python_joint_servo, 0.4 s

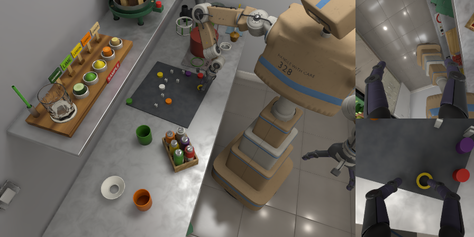R joints 58 81 -128 127 -20 -59 -104, 151 -478 60, 19 -30 -93, -85 -53 0, 55, tips 0 -36 146, 0 36 147. L joints 139 7 -146 61 -81 63 -147, 454 279 488, 0 0 -100, 0 -100 0, 126, tips 0 75 146, 0 -74 147. Torso joints 648. Base. Camera 1007 155 1260, -40 -39 -83, -69 73 -1
right.servo_j([1.021, 1.417, -2.237, 2.216, -0.357, -1.035, -1.810])
right.gripper.move(0.055)
right.move_thumb(0.000, -0.036, 0.146)
right.move_index(0.000, 0.036, 0.147)
left.servo_j([2.425, 0.125, -2.552, 1.067, -1.407, 1.103, -2.558])
left.gripper.move(0.126)
left.move_thumb(0.000, 0.075, 0.146)
left.move_index(0.000, -0.074, 0.147)
torso.move(0.648)
base.move(0.000, 0.000, 0.000)

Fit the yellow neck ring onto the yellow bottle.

right.servo_j([0.949, 1.462, -2.276, 2.181, -0.172, -0.991, -1.880])
right.move_index(0.000, 0.036, 0.146)
left.servo_j([2.423, 0.124, -2.554, 1.065, -1.406, 1.104, -2.559])
